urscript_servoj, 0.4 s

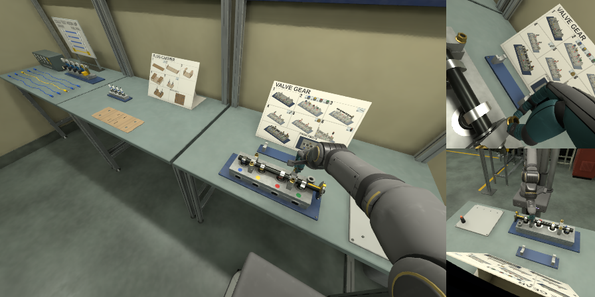R joints 2 3 19 114 -3 27 4, 479 140 105, -2 0 -100, 96 27 -2, 2, tips 12 30 104, 13 50 105, 6 37 53. Torso joints 452. Base. Camera 10 199 597, 62 34 -71, 49 -87 0
servoj([0.0361, 0.0440, 0.3379, 1.9919, -0.0544, 0.4795, 0.0706])
rq_move(250)
set_thumb([0.012, 0.030, 0.104])
set_index([0.013, 0.050, 0.105])
set_middle([0.006, 0.037, 0.053])
set_torso([0.452])
set_base([0.000, 0.000, 0.0000])

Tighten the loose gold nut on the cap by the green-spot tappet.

servoj([-0.2080, 0.1710, 0.3335, 1.8475, -0.7793, 0.9473, 1.4745])
rq_move(255)
set_thumb([0.014, 0.040, 0.100])
set_index([0.015, 0.038, 0.101])
set_middle([0.006, 0.037, 0.054])
